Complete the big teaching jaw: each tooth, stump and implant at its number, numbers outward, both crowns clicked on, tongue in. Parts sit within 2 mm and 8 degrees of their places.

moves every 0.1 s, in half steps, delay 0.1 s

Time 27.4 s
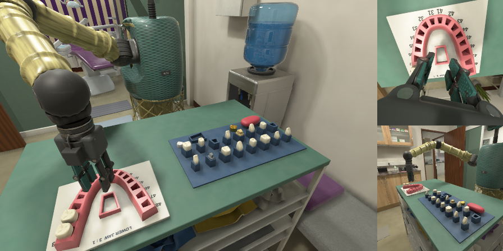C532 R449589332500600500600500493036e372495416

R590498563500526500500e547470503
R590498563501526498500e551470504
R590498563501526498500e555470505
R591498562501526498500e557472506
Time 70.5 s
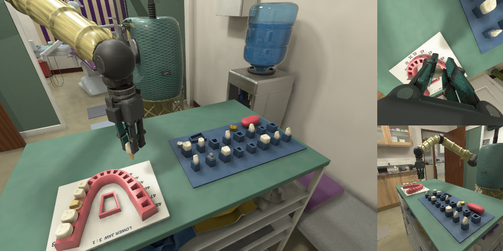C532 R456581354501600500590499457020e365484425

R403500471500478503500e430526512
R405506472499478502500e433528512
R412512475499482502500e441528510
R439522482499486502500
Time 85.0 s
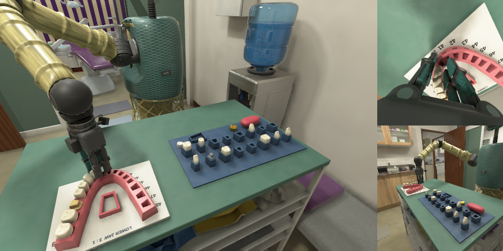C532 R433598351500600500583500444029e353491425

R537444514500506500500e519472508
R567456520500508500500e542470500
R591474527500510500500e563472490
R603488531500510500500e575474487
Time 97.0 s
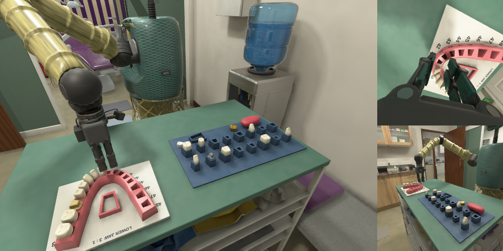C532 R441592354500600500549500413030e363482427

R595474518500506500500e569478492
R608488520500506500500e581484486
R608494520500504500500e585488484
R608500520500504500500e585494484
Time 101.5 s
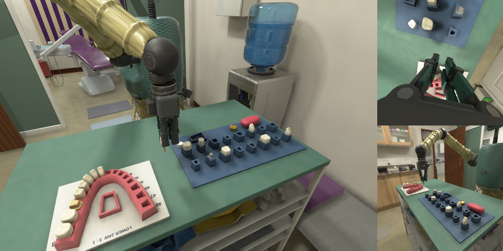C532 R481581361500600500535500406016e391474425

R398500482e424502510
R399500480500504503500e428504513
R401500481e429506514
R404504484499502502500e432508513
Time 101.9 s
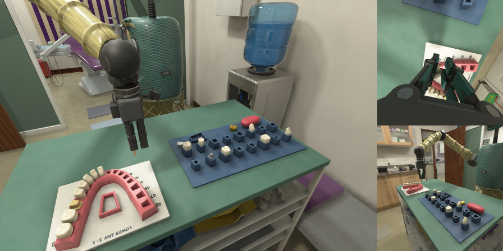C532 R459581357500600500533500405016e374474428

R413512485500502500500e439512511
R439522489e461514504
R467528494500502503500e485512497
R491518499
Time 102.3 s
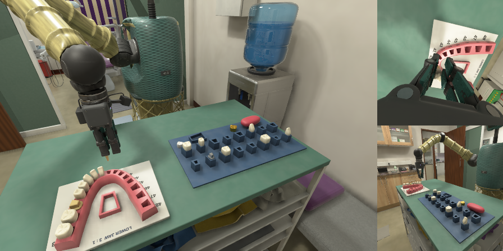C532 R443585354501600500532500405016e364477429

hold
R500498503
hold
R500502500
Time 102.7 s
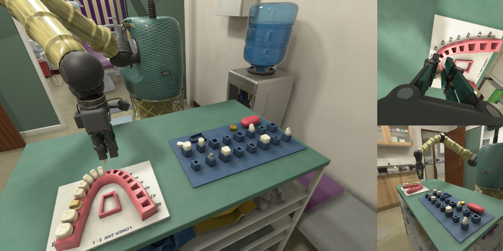C532 R442586354499600500531500405016e365477429

R502508501
R502516501500502500500
R502528501
R500538500
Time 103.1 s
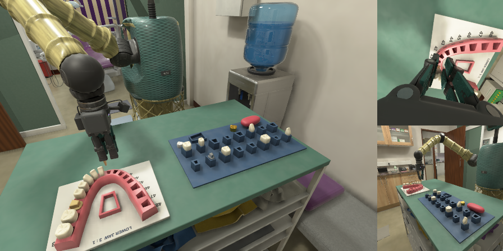C532 R442589354500600500530500405016e366478428

R500540500e502518487
R502538501
R502534501
R502528501
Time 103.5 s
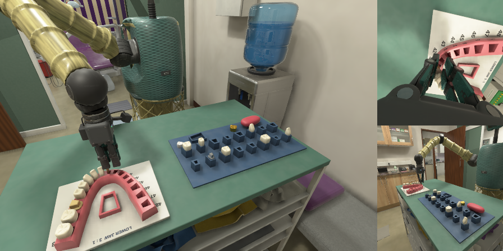C532 R442597354500600500530501405016e366481426

R502522501
R500518503
R499512502
R500508500
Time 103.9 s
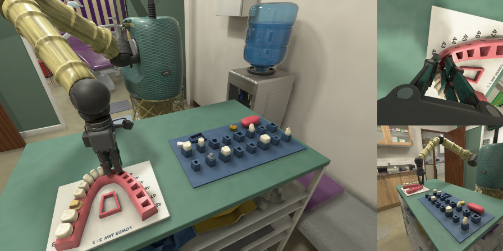C532 R442602354500600500530501405016e368483424

hold
hold
R502502501501500498510
R500500503500500497508
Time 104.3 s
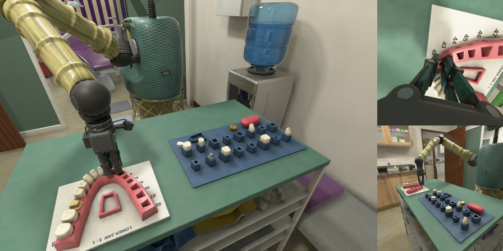C532 R442603354499600500530501405016e368483424

R500498503
R500490503
R502476501e492496504
R504460501500500500507e491490509
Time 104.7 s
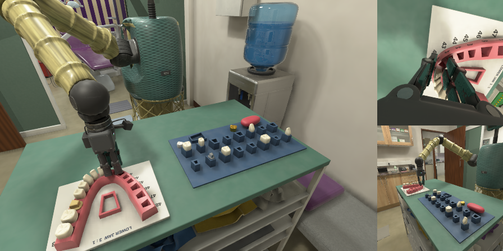C532 R442602354501600500530500405024e366482425

R518448505e504480512
R538446515e519474511
R570456522e544476504
R594474530500498503500e564480496
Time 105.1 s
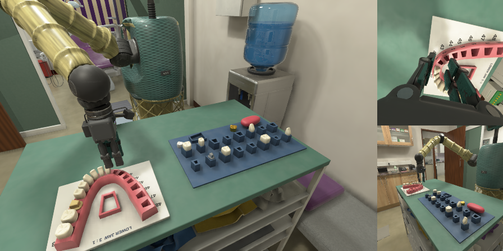C532 R446592355501600500530500405031e368479427

R606490533e575486491
R608496534500498500500e577488491
R605498535e576490492
R605500535501498498500e578494494
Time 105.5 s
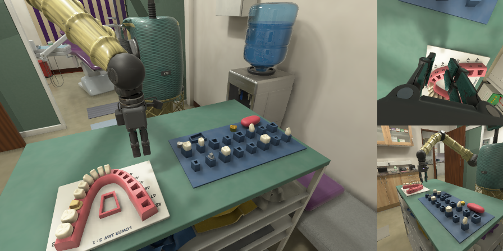C532 R470589363499600500532500405031e387474425

R606500533e579496495
R606500533e580498498
R607500536498498499500e580500498
R605500535e578502501
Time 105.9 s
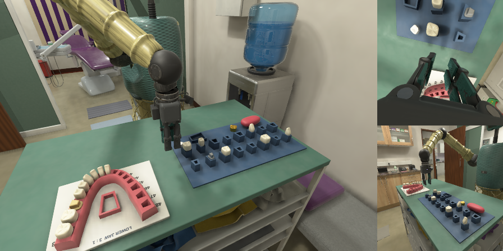C532 R492589370499600500532501405031e405474424

R605500535501498498500e581504503
R606498533501498498500e581508503
R606498533e581510506
R605500535e582512509
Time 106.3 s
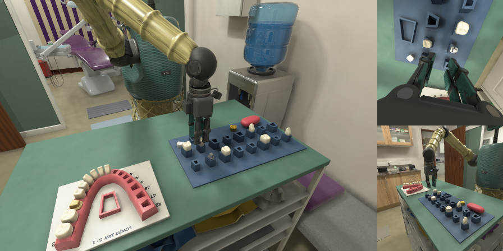C532 R515589377499600501534501406031e424475425

R605500535498498499500e581516510
R605500535e582518512
R605500535e583520514
R605500535501498498500e582522516
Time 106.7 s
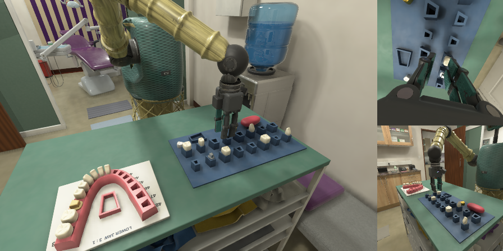C532 R538589384499600500534500406031e442479427

R605500535e582526519
R606500533498498499500e581530520
R605500535498498499500e583534522
R605500535e582536526
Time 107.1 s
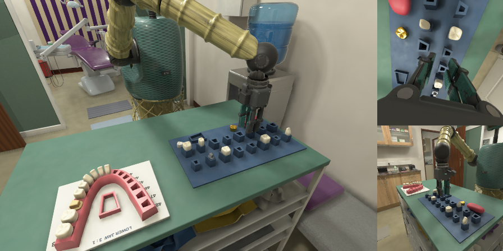C532 R558589390499600500536501407031e456484430

R605500535e583540529
R603500534498498499500e583544532
R603500534e583548534
R603502534
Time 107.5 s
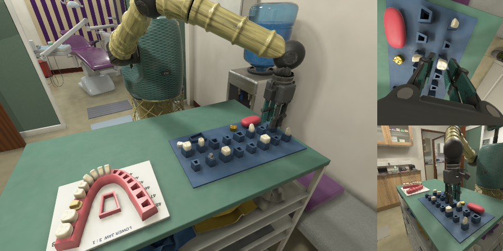C532 R583589398499600500537500407031e479496438

R602508533501498498500
R591518530
R559530520498498499500
R528534510
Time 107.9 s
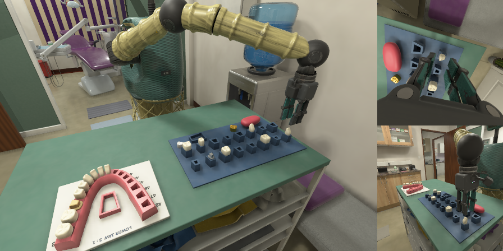C532 R602590404499600501538501407031e493507445

R506520502
hold
R498500499
R500500500
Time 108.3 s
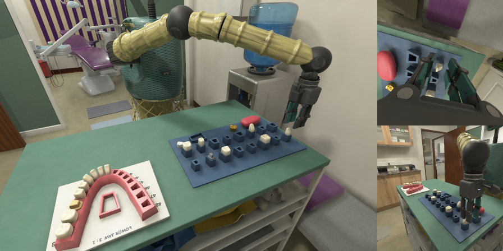C532 R606595405500600500538500408031e496511447

R500502500
R500512497e497510493
R498524496e500516490
R498534496e501520491
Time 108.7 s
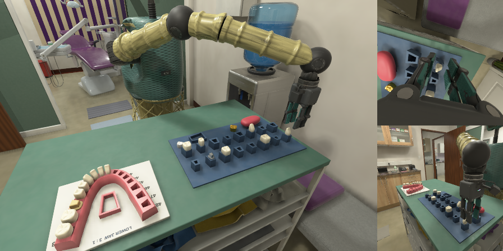C532 R606597405500600500538500408031e496513446

R501538498
R502530501
R500518500
hold
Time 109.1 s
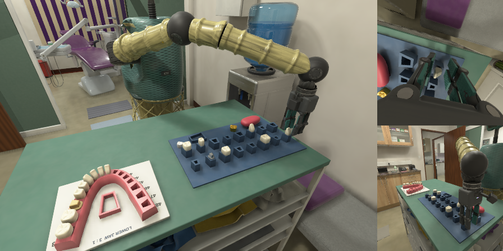C532 R606603404500600500538500408031e497516445

hold
R500500500500500500478
hold
hold
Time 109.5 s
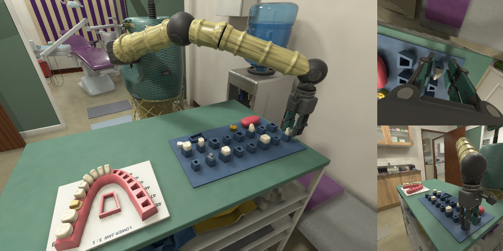C532 R606604404500600500538500408021e497517445

hold
R499496502
R500482500
R500466500
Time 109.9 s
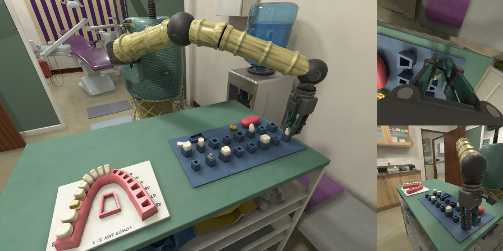C532 R606604404500600500538500408017e497516445

R500450500
R497440500
R483434496500502500500
R466436489500506500500e465448487
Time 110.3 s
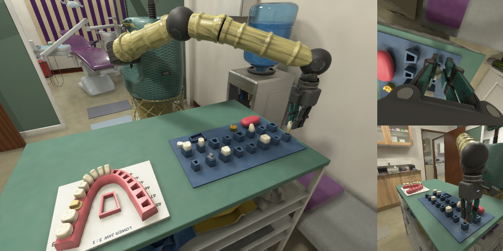C532 R606595404500600500538500408017e496512446

R439446479500508500500e442438471
R416460470502508501500
R402474465502510501500
R399484466502510501500
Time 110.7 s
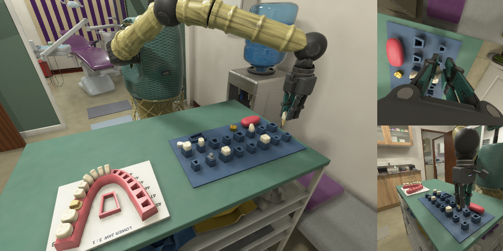C532 R591583399500600500532500405017e480494440

R399492466502510501500e414448469
R398498465502510501500e415458467
R396500464502510501500e416460473
R398500465500510500500e420462478
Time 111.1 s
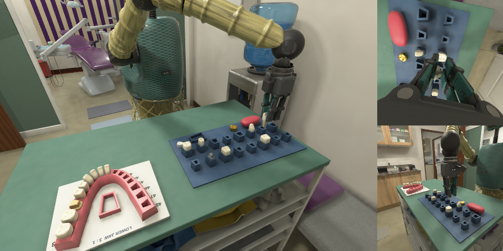C532 R569582392501600500525500403017e462483434

R398498467499510502500e421466481
R398498467500510503500e422470482
R398500465502510501500e423472485
R399500463502510501500e423474488
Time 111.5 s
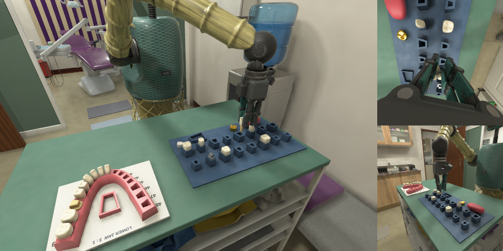C532 R550581386500600500519500402017e448478431

R398500465500510503500e424478490
R399496466499508502500e423480492
R398498467500508500500e423482492
R398498467500510500500e423484495
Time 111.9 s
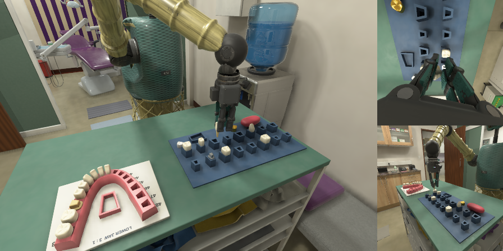C532 R525581378501600500511500401017e427472429

R399500466502510501500e426488494
R399500466500510503500e426490497
R399500466499510502500e427492500
R398500465499510502500e427494503
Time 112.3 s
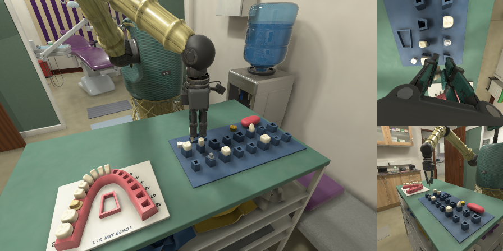C532 R503582371500600500504500400017e410470428

R398496465502510501500e428494501
R398498467502510501500e428496501
R398500467499510502500e429498504
R399500466499510502500e432502506
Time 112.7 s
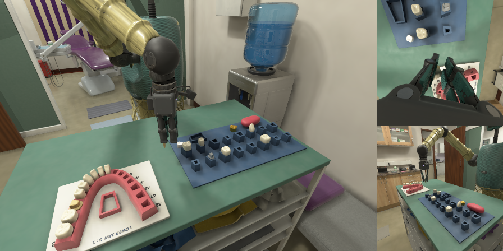C532 R481581363501600500496500400017e394469428

R399498466500510500500e434504507
R399500466502510501500e434506507
R403506468500508503500e438508505
R413512471499508502500e446510504
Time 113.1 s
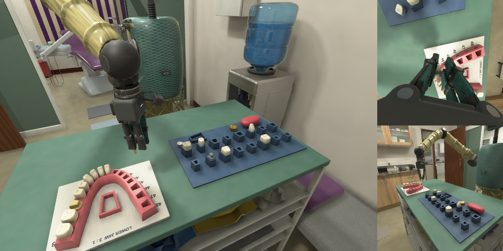C532 R459582356501600501489501401017e380471430

R438522481499508502500e466512500
R465526490
R488518496
R500506500
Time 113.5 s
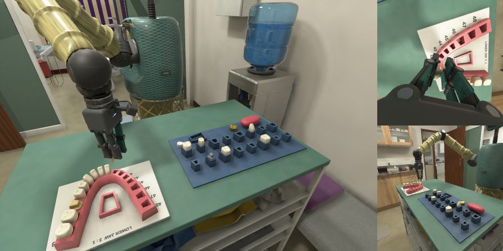C532 R447587352500600500485500401017e375473429

hold
hold
hold
hold
hold
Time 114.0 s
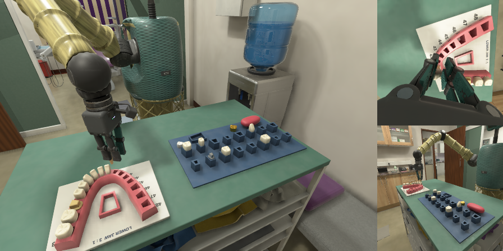C532 R447587352500600500485500401017e375473429

R503498502
hold
hold
hold
R500508500
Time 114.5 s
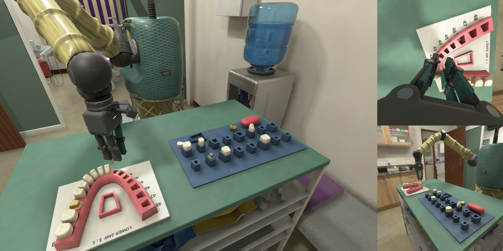C532 R447587352500600500485500401017e375473429

R497518500
R499530502
R500536500
R500538500e503516485
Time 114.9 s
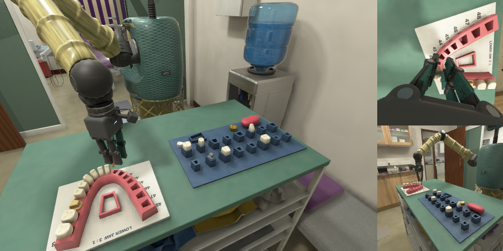C532 R447592352500600500485500401017e376474428

R502538501e500518486
R500534500
R500528500
R500522503
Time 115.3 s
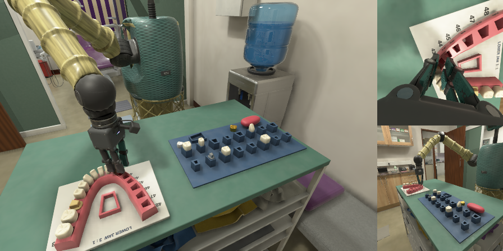C532 R447600352500600500485500401017e377478425

R500518503
R502512501
R502508501
R500504500
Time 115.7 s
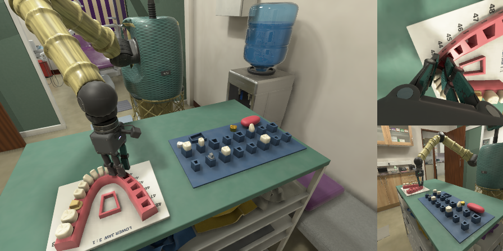C532 R447603352500600500485500401017e378479424

hold
hold
R502502501500500500510
R502500504500500500508
R502498504
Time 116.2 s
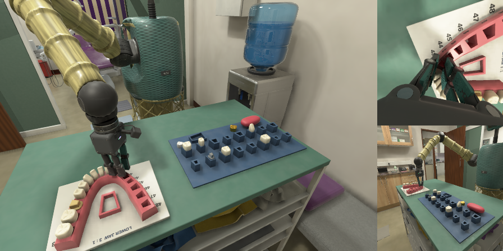C532 R447603352500600500485500401017e378478424

R503492502
R503476502
R505458503500500500517e486488512
R518446510500498500500
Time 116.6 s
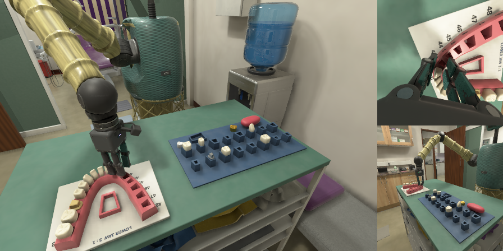C532 R448598353500600500485500401027e377477426

R536446518500494500500
R566458532500490500500e531474512
R591474544500488500500e547482503
R600490549500488500500e559486500
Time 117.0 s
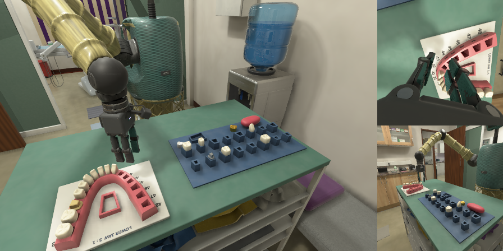C532 R460589359500600500491500400034e383472428

R600496549500488500500e566490497
R600500549501488498500e567492498
R602498550501488498500e567494498
R602498550500488500500e569498500
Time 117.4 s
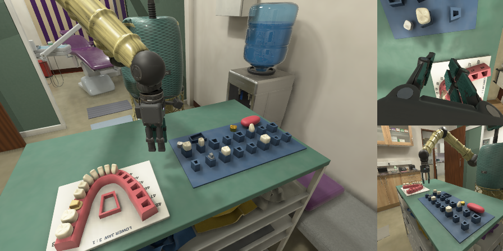C532 R482589369500600500500500400034e398469428

R600500549500488500500e569500500
R600500549501488498500e569502502
R600498549501488498500e571502503
R599500550501486498500e571504503
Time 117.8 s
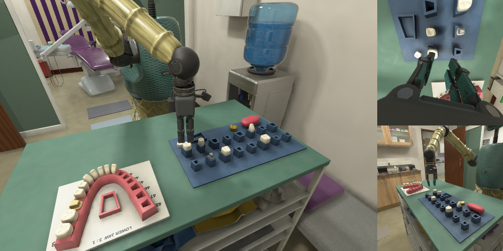C532 R501589378500600500508500400034e410469428

R599500550498486499500e571506506
R600500549498488499500e573508507
R600500549501488498500e575512509
R600500549501488498500e574512510
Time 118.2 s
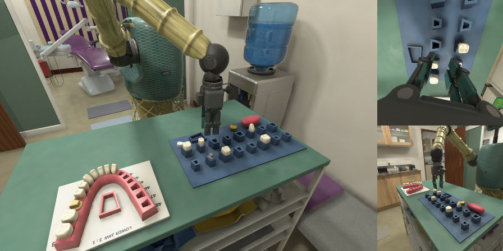C532 R525589390500600500519500402034e430471430

R600500549500488500500e572514512
R599498550500488500500e574518513
R599500550500488497500e575520516
R599500550500488497500e573522517
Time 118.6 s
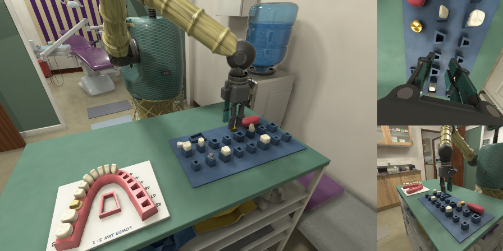C532 R547589400500600500528500404034e447475433

R598500549501488498500e575524519
R595504545500488500500e574528520
R588512542498488499500e569530517
R560522530
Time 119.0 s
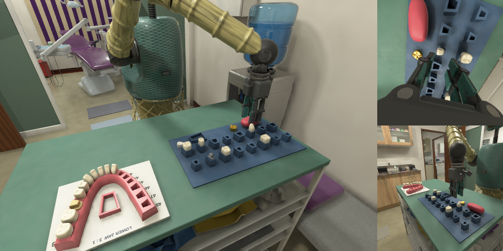C532 R565589409499600500535501406034e459479436

R528528515500496497500
R508522503
hold
R498500499500500500500
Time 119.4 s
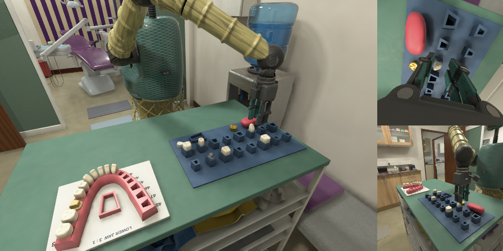C532 R571594411500600500538500408034e467484437

hold
R499502502
R499514502
R498526503
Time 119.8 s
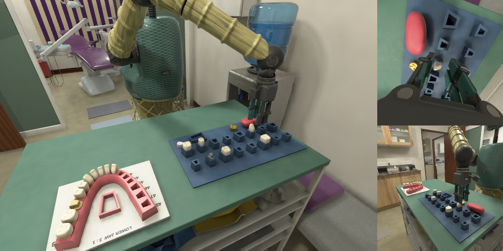C532 R571594412500600500538500408034e467484437

R498536503
R499540502e507522490
R499532502
R500520500
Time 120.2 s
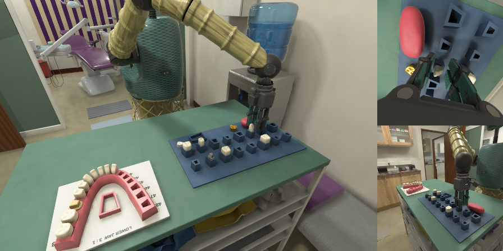C532 R571602412500600500538500408034e468487436

R499508502
hold
R500500500
R500500500500500500479
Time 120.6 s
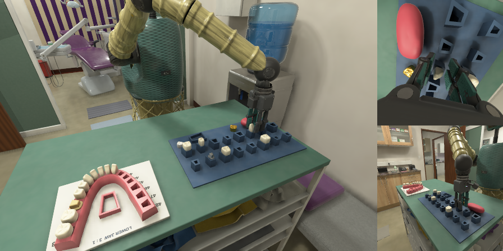C532 R571604412500600500538500408034e469488436

hold
hold
hold
R500498500
R500484500500500500492
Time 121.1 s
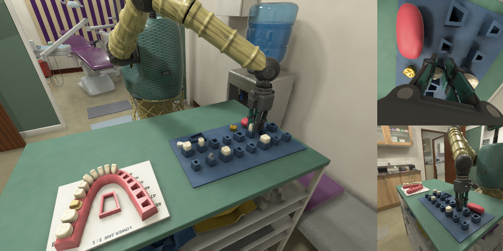C532 R571604412500600500538500408020e469488436

R500464500
R500448500
R498438499500502500500e483474507
R484434491500506500500e470468504
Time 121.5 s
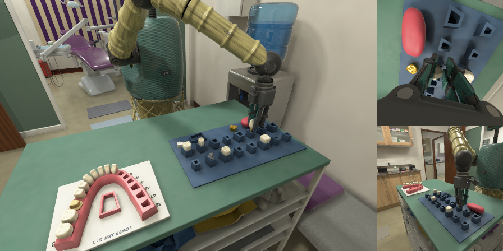C532 R571596412500600500538500407020e466483437

R467436481500512500500e460464501
R440448467502516501500e445462495
R418462457502518501500e431462490
R408476450502520501500e424466486
